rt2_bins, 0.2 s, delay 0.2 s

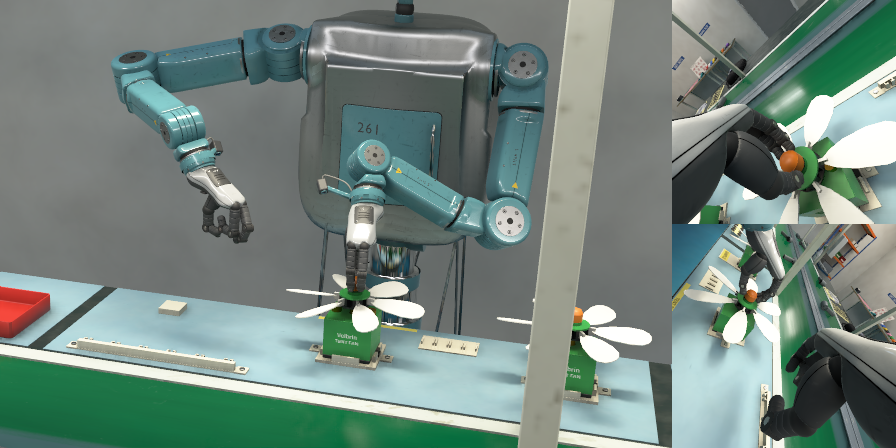R 407 -238 202, 1 0 -100, 47 88 0, 22, tips 16 21 107, 17 73 107, 7 43 74. L 371 -3 147, 0 0 -100, -97 -23 0, 25, tips 15 -27 124, 24 -67 125, 6 -67 125. Base. Camera 2046 339 810, -93 -21 -31, -24 97 5

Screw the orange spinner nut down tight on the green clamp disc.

0 128 128 128 128 128 128 196 128 128 128 128 128 128 128 128 128 128 128 128 128 128 49 242 128 126 128 128 130 128 128 129 128 128 128 128
